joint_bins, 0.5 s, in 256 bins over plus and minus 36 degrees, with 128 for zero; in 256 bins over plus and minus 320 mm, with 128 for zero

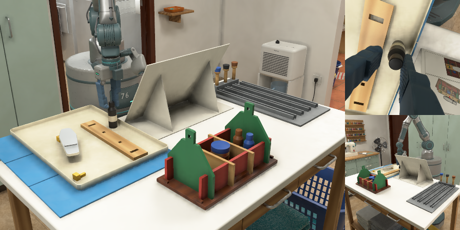R joints 28 23 136 1 21 -33, 354 -170 964, -1 1 -100, -8 100 1, 33. Torso joints 264. Base. Camera 1523 -845 1513, -71 57 -41, 63 78 -1

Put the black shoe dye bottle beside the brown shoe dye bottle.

129 128 127 128 129 127 1 128 128 128 128
